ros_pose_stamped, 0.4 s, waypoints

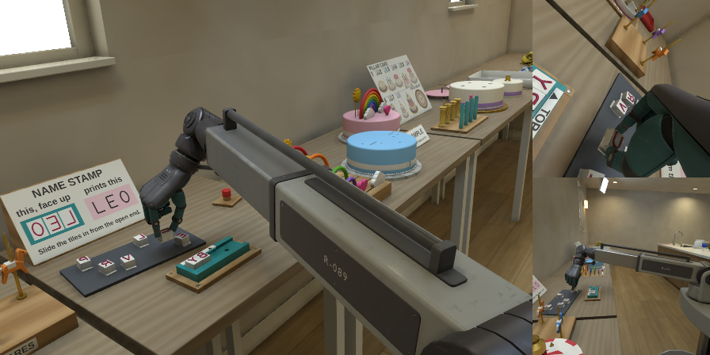R 775 -94 925, 19 -4 -98, 11 99 -2, 5, tips 15 29 121, 15 65 123, 7 33 78, -8 29 71, -16 30 61. Base. Camera -41 364 1358, 69 -64 -34, -70 -71 -6
pose: {position: {x: 0.7746, y: -0.0937, z: 0.9252}, orientation: {x: 0.053, y: 0.994, z: -0.013, w: 0.099}}
gripper: {position: 0.0045}
thumb: {thumb_x: 0.0153, thumb_y: 0.0294, thumb_z: 0.1215}
index: {index_x: 0.0153, index_y: 0.0650, index_z: 0.1226}
middle: {middle_x: 0.0070, middle_y: 0.0329, middle_z: 0.0776}
ring: {ring_x: -0.0084, ring_y: 0.0286, ring_z: 0.0706}
little: {little_x: -0.0162, little_y: 0.0298, little_z: 0.0606}
base: {forward: 0.0000, left: 0.0000, turn_left: 0.000}

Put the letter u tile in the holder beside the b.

pose: {position: {x: 0.7415, y: -0.1260, z: 0.9360}, orientation: {x: 0.274, y: 0.957, z: -0.061, w: 0.073}}
gripper: {position: 0.0000}
thumb: {thumb_x: 0.0175, thumb_y: 0.0504, thumb_z: 0.1138}
index: {index_x: 0.0193, index_y: 0.0439, index_z: 0.1165}
middle: {middle_x: 0.0067, middle_y: 0.0316, middle_z: 0.0724}
ring: {ring_x: -0.0084, ring_y: 0.0273, ring_z: 0.0656}
little: {little_x: -0.0161, little_y: 0.0310, little_z: 0.0577}
base: {forward: -0.0008, left: 0.0000, turn_left: 0.000}
